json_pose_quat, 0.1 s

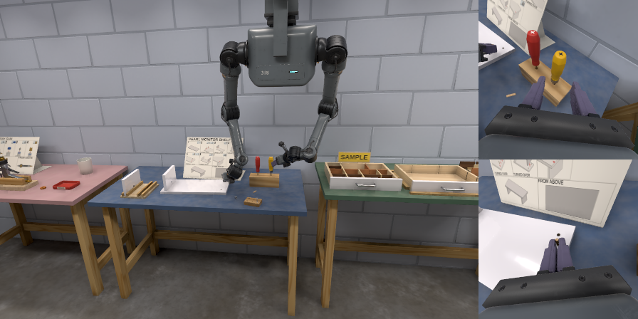R -120 -351 56, -70 -46 -54, -54 84 0, 6. L -139 -28 173, -67 -52 -53, -61 79 1, 50. Base. Camera 1477 96 748, -92 -21 -32, -21 98 -4
{"right": {"position": [-0.120, -0.351, 0.056], "rotation": [0.459, 0.250, -0.842, 0.135], "gripper": 0.006}, "left": {"position": [-0.139, -0.028, 0.173], "rotation": [0.461, 0.286, -0.826, 0.154], "gripper": 0.050}, "base": [0.000, 0.000, 0.000]}

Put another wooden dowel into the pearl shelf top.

{"right": {"position": [-0.127, -0.355, 0.055], "gripper": 0.000}}
